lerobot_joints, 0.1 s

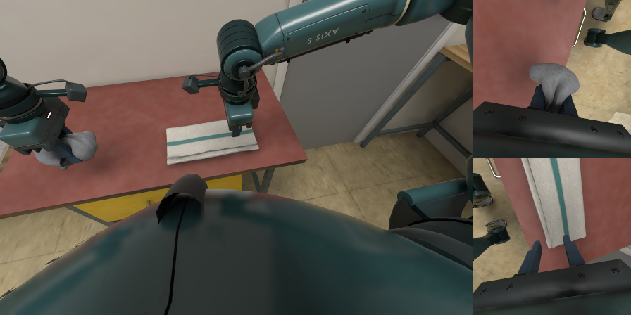R joints 110 28 -111 116 -94 71 -2, 425 -78 331, 25 0 -97, 97 -1 25, 40. L joints 102 64 -103 114 94 -86 -40, 410 281 334, 0 0 -100, -100 0 0, 21. Torso joints 364. Base. Camera 98 -15 673, 55 -12 -83, -21 -98 0
{"right_j1.pos": 109.6, "right_j2.pos": 28.4, "right_j3.pos": -111.5, "right_j4.pos": 116.1, "right_j5.pos": -94.5, "right_j6.pos": 70.8, "right_j7.pos": -1.8, "right_grip.pos": 37, "left_j1.pos": 102.3, "left_j2.pos": 63.6, "left_j3.pos": -102.9, "left_j4.pos": 114.4, "left_j5.pos": 94.0, "left_j6.pos": -86.1, "left_j7.pos": -39.6, "left_grip.pos": 19, "t1.pos": 363.6, "forward.pos": 0.0, "left.pos": 0.0, "turn_left.pos": 0.0}

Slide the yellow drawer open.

{"right_j1.pos": 109.6, "right_j2.pos": 28.5, "right_j3.pos": -111.5, "right_j4.pos": 116.2, "right_j5.pos": -94.5, "right_j6.pos": 70.8, "right_j7.pos": -1.8, "right_grip.pos": 37, "left_j1.pos": 101.8, "left_j2.pos": 61.5, "left_j3.pos": -102.5, "left_j4.pos": 112.1, "left_j5.pos": 94.1, "left_j6.pos": -85.9, "left_j7.pos": -40.0, "left_grip.pos": 11, "t1.pos": 363.7, "forward.pos": -10.0, "left.pos": 3.3, "turn_left.pos": 0.1}
